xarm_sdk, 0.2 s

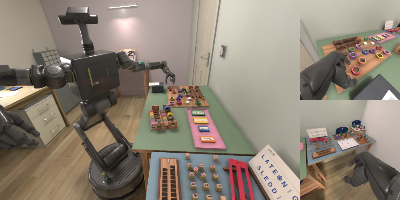R 378 -412 285, 12 45 -88, 97 -26 0, 21, tips 15 21 125, 15 71 125, 6 43 75, -10 40 66, -21 39 60. L 169 649 72, 22 -61 -76, -94 -34 1, 35, tips 15 -13 125, 15 -81 126, 6 -44 74, -10 -40 66, -21 -39 60. Base. Camera 847 -412 547, -59 66 -46, 76 64 -6
right.set_servo_cartesian([377.9, -412.3, 284.9, -180.0, -28.0, 75.0])
right.set_gripper_position(186)
right.move_thumb(14.5, 21.4, 124.9)
right.move_index(15.4, 71.5, 125.1)
right.move_middle(6.3, 43.2, 74.6)
right.move_ring(-9.8, 39.9, 66.3)
right.move_little(-21.5, 39.1, 60.0)
left.set_servo_cartesian([168.6, 649.4, 71.9, 179.6, -40.6, -70.0])
left.set_gripper_position(307)
left.move_thumb(14.6, -12.6, 124.5)
left.move_index(15.0, -80.7, 125.6)
left.move_middle(6.4, -43.8, 74.2)
left.move_ring(-9.7, -40.1, 65.9)
left.move_little(-21.2, -38.5, 59.5)
base.move(0.0, 0.0, 0.0)

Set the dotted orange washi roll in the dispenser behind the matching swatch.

right.set_servo_cartesian([378.0, -412.0, 285.0, -180.0, -28.0, 75.0])
right.set_gripper_position(183)
right.move_thumb(14.4, 21.5, 124.9)
right.move_index(15.5, 71.1, 125.2)
right.move_middle(6.3, 43.2, 74.7)
right.move_ring(-9.8, 39.9, 66.4)
right.move_little(-21.2, 39.1, 60.2)
left.set_servo_cartesian([158.8, 665.6, 42.3, 180.4, -42.8, -71.1])
left.move_thumb(14.7, -11.8, 124.5)
left.move_index(15.0, -81.3, 125.8)
left.move_middle(6.4, -43.8, 74.3)
left.move_ring(-9.7, -40.1, 65.5)
left.move_little(-20.9, -38.6, 59.6)
base.move(-0.1, -0.1, 0.0)
